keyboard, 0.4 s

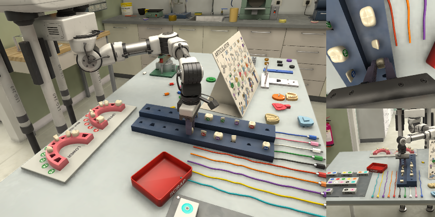R 77 490 656, 0 100 1, -38 1 -92, 21. Base. Camera 531, -3 52 86, 100 5 0

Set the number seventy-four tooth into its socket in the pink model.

> r16 x21
